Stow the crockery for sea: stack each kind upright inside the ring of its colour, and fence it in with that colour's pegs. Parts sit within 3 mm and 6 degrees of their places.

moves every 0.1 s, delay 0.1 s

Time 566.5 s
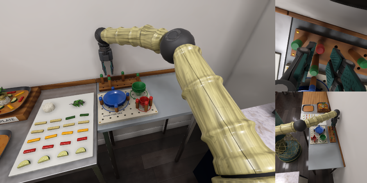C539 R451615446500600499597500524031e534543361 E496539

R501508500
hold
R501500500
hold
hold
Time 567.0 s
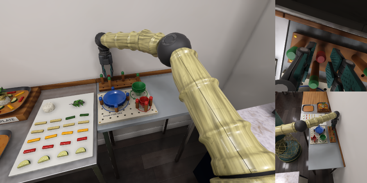C539 R451620447500600500597500524031e533545361 E496539

hold
hold
R501500500
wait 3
R499499499
R499499499500501500468
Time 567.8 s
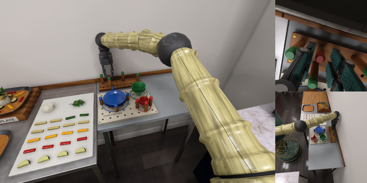C539 R451620447500600500597500524031e533545361 E496539

R499499499
hold
hold
hold
hold
R500493500
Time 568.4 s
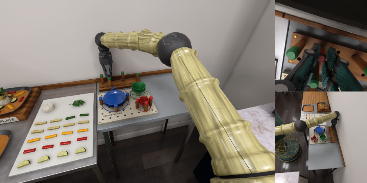C539 R451620447500600500597500523015e533545361 E496539

R500485500
R501471499
R503461497e504482495
R509454492e513476494
R516455486e523471493
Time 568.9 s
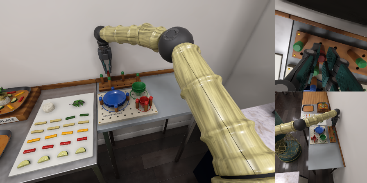C539 R451608446500600500597500523015e534540359 E496539

R524462479
R531471473
R536482469
R539489467
R540494466e553480487
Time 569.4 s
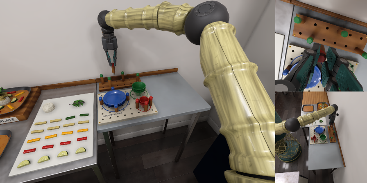C539 R462591436500600501597500523015e554522354 E496539

R540494466e553484486
R540495466e550484484
R540494466e548485482
R540495465
R539498466
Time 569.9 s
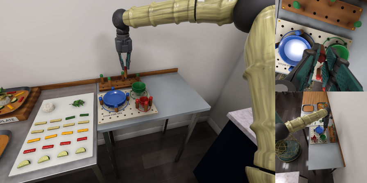C539 R486587416500600501597500523015e582512345 E496539

R537507468e542495482
R534519470e539503486
R527534477e530509493
R518543484e519513500
R510546490e509515506
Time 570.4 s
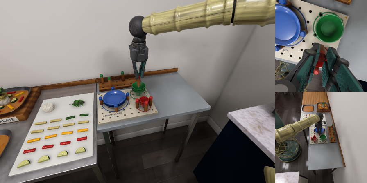C539 R504594400500600501597500523015e603510337 E496539

R505543495e504515508
R502531498
R500519499
R500508499
hold
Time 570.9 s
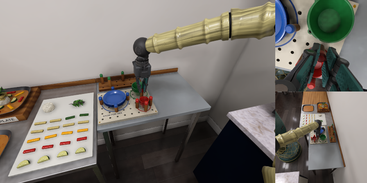C539 R507614397500600500597500523015e605516340 E496539

R500500500
hold
hold
hold
R499499500
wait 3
R500500498
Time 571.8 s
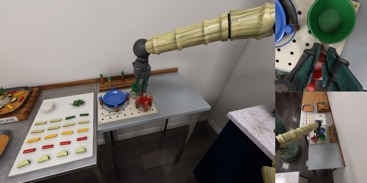C539 R507614397500600500597500523015e605516340 E496539

R500501496
R501501495
R502501495
R502502496
R500504498
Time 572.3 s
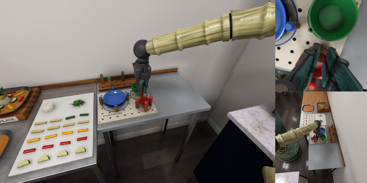C539 R508615396500600500597500523015e605516339 E496539

R499505499
R499506500
R500505500
R500507500e503506503
R500509500
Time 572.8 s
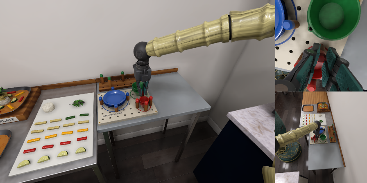C539 R508617395500600500597500523015e605516340 E496539

R500509500
R500510499
R500511499
R500512500
R499511500
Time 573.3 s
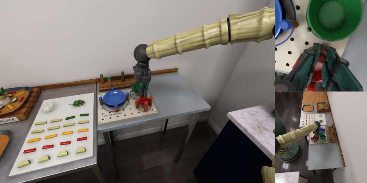C539 R508619395500600501597500523015e605518341 E496539

R499510500
R500500500
hold
hold
hold
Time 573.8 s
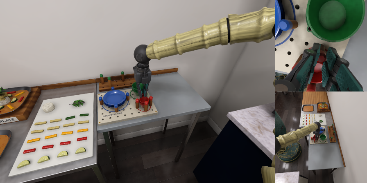C539 R508620395500600500597500523015e605518341 E496539

hold
hold
R499500500500499500511
hold
R500500500500500500500
hold
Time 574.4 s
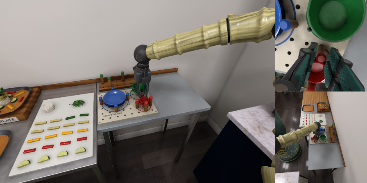C539 R508620395500600500597500524025e605518341 E496539

hold
hold
R499493500
R499484500
R499470505e502491494
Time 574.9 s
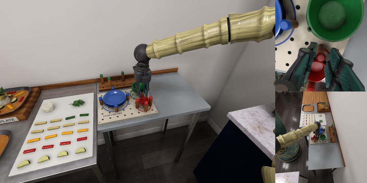C539 R508618395500600500597500523026e605517340 E496539

R498460512e500491494
R497461525e492493499
R494469537e484498506
R493481547e478505513
R493494552500500500505e474512518
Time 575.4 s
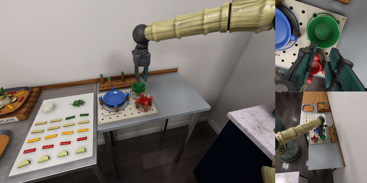C539 R507601406500600500597500523026e602514340 E496539

R493503554e471517521
R493508554e470520522
R492515552e469523522
R493521549e469526522
R495528539e475527519
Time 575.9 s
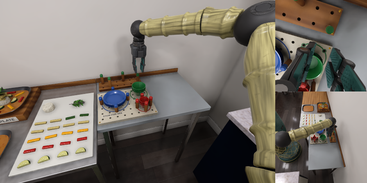C539 R503602434500600499597501523031e587523351 E496539

R497533527e483524514
R498528513e491517509
R499519504e499510504
R500509500
R500504499
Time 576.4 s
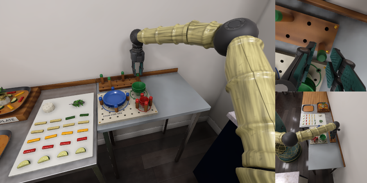C539 R502616446500600500597500523031e579534357 E496539

hold
hold
R501500501
R501500501500500500468
hold
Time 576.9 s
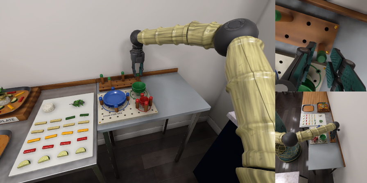C539 R502616446500600500597500523031e579534357 E496539

R500500500
hold
hold
hold
R500493500
R500485499
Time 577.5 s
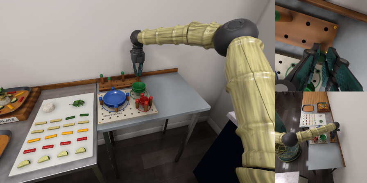C539 R502616447500600500597500523015e579534357 E496539

R499471498
R499460497e499483493
R498453493e501480491
R498452487e504477489
R497455478e508474486
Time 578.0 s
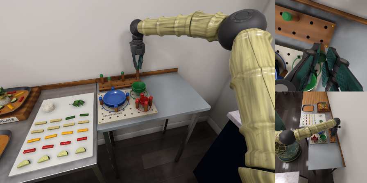C539 R502600445500600500597500524015e579527354 E496539

R496462468e512473483
R494471459e516475482
R493477454e518477481
R493480452e517478481
R494482453e516480482
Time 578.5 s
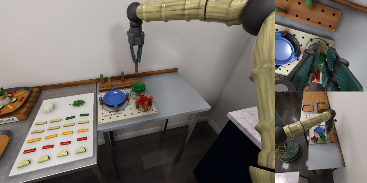C539 R499581427500600501597500524015e587513345 E496539

R494490457e514484485
R494501463e511490489
R495521472e509500496
R497539480e506508503
R498550487e504513508
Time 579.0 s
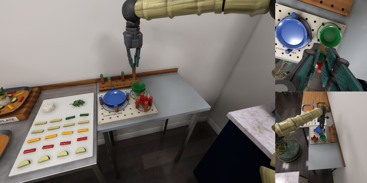C539 R496578407500600501597500524015e594506338 E496539

R499551492e502516511
R499547495e500516511
R499543498e499516511
R499531499e499512508
R500519500e499507505
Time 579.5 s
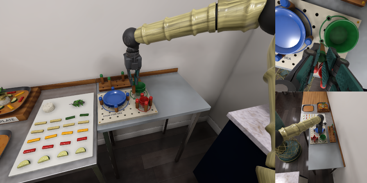C539 R496604402500600500597500523015e594514343 E496539

R500508499e500503502
hold
hold
hold
R500500501
R501502503
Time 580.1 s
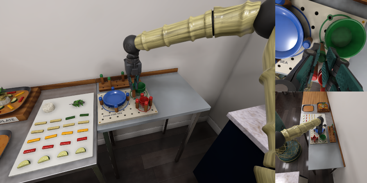C539 R496611402500600500597500523015e594516344 E496539

R501504503
R501504502
R500504500
R499505500
R499506500
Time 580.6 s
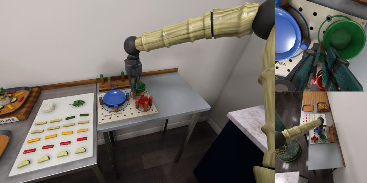C539 R496613403500600500597500523015e594517345 E496539

R500506500
R500507500
R500508500
R500509500
R500508500
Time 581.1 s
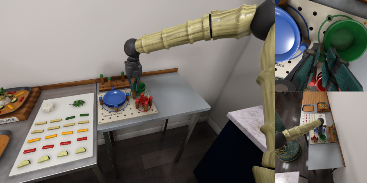C539 R496616403500600500597500523015e593517346 E496539

R500508500
R500509500e500506503
R500500501
R500500500
hold
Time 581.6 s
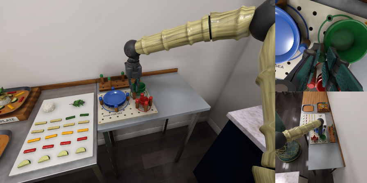C539 R496617403500600500597500523015e593518346 E496539

hold
hold
hold
R500501500500500500511
hold
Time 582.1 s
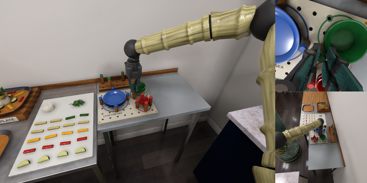C539 R496617403500600500597500523015e593518346 E496539

hold
R499499499
R499499499
hold
hold
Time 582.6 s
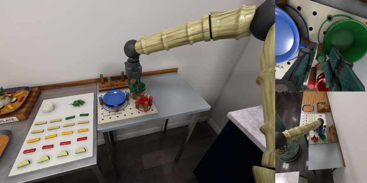C539 R496617403500600500597500523026e593518346 E496539

R500494500
R499486502
R495477511
R490473522
R484478534e477502509
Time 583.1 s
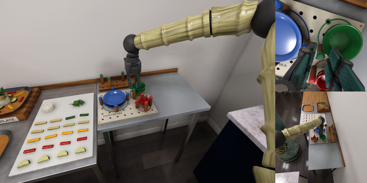C539 R495609406500600500597500523026e592516345 E496539

R481486542500500499505e470510515
R480492546e465514517
R479496547e463517517
R479499547e461520517
R479503547e459523516
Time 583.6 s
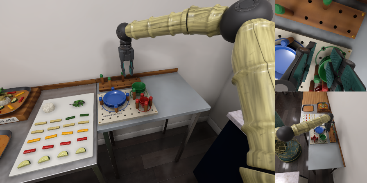C539 R485603429500600499597500524031e576521352 E496539

R480508547e457527516
R481513544e457530515
R485522534
R490528523501500500500
R495524512
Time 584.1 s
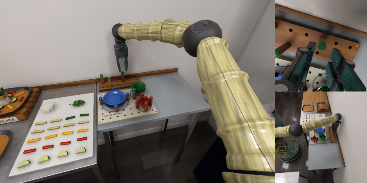C539 R476610451500600499597500524031e554536360 E496539

R499517504
R500509499
R500503499
R500500500
hold
hold
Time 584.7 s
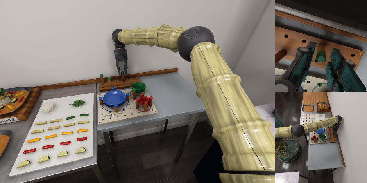C539 R475616453500600500597500524031e551541362 E496539

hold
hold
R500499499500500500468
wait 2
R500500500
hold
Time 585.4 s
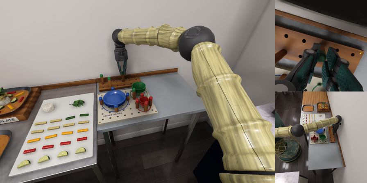C539 R475616452500600500597500524016e551540362 E496539

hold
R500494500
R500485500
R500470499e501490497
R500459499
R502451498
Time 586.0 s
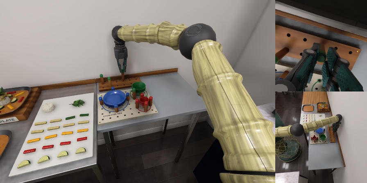C539 R475612452500600500597500524016e551538361 E496539

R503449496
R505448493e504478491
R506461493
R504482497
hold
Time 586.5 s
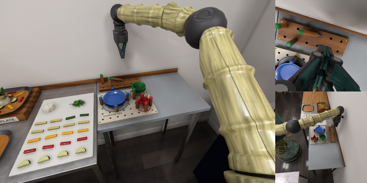C539 R477584450500600500597500523000e552527357 E496539

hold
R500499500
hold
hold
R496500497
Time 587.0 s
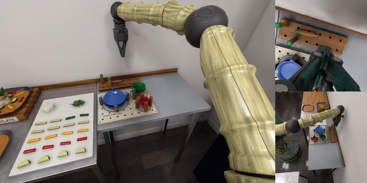C539 R477583450500600500597500524000e552526356 E496539

R491501494
R483509489
R475521484500500500532
R470530481
R469535480e492509503
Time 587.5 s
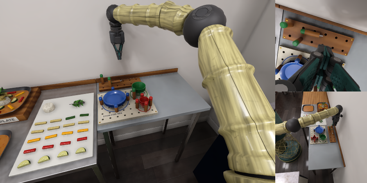C539 R472586447500600500597500524000e550526356 E496539

R469537480e491512504
R471539482e489512504
R478539486e491513504
R485536490e493513504
R493527495e497512504
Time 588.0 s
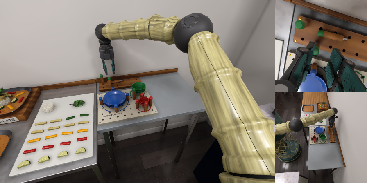C539 R455608436501600500597499524032e544532358 E496539

R497518498
R500508500
hold
hold
hold
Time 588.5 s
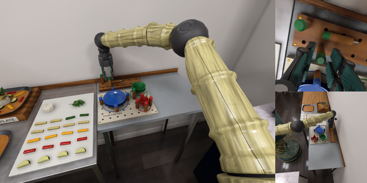C539 R453617435500600500597500523032e543535359 E496539

R500499498
R500498497500500500468
hold
hold
R500500500
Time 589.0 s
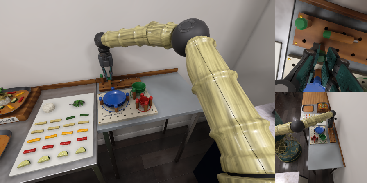C539 R453616434500600500597500523016e544535359 E496539

hold
hold
hold
R500493500
R501485500
R503470499
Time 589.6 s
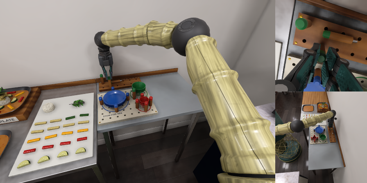C539 R454615434500600500597500523015e544534359 E496539

R507459498e508482493
R516455498e517480492
R527458497500500500500e525477491
R538464496e535477490
R545471495e541480490
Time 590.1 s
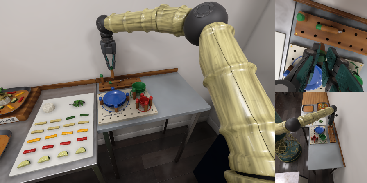C539 R462594433500600501597500524015e551524355 E496539

R548476494e543483489
R549479494e543485488
R549479494e542487487
R549479495e541488487
R548484495e539491487
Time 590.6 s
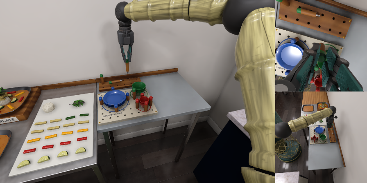C539 R488581430500600501597500524015e574514349 E496539

R546492495e538495487
R538513495e533503492
R529532496e526510498
R518547498e518516503
R511550499e512518507
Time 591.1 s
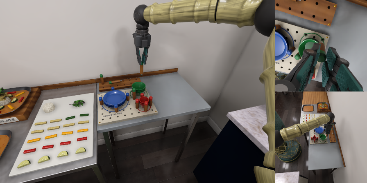C539 R509587427500600500597500523015e593514344 E496539

R506550499e507518508
R503545499e504517508
R501534499e501513506
R500520500e501508504
R499508500
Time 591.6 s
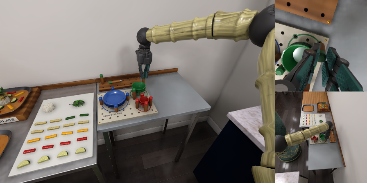C539 R512610427500600500597500523015e596523347 E496539

hold
hold
R499499499
R498500498
R496500497
R497502498
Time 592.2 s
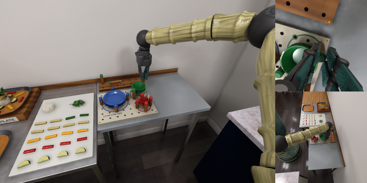C539 R511612427500600500597500523015e596524348 E496539

R499504499
R500506500
R500506500
R499505500
R499506500
